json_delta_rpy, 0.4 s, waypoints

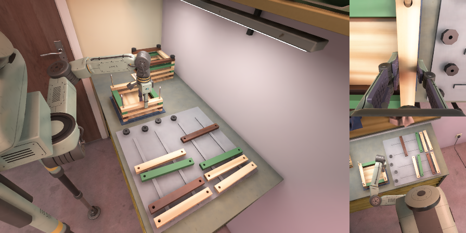R 606 216 92, 0 0 -100, -1 -100 0, 29. Base. Camera 357 -448 674, 41 59 -69, 86 -49 10

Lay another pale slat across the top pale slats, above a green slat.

{"arm": {"position": {"x": 0.3, "y": -0.1, "z": -0.4}, "rotation": {"roll": -0.2, "pitch": 0.1, "yaw": 0.0}, "grip": 0.33}, "base": {"forward": -0.4, "left": -0.4, "turn_left": 0.0}}
